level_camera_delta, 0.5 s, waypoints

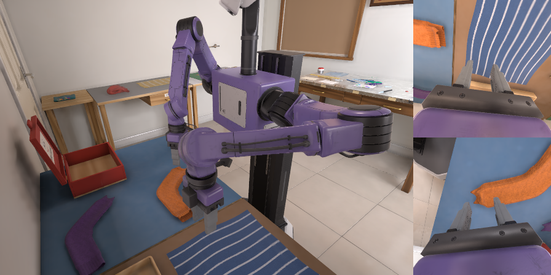R -130 487 788, -2 100 -7, -30 -7 -95, 51. L -23 436 410, 0 100 1, 60 1 -80, 42. Base. Camera 547, -2 45 89, 100 4 0

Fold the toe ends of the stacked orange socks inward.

R505544501500501500500 L500500500500500500499 B500500500
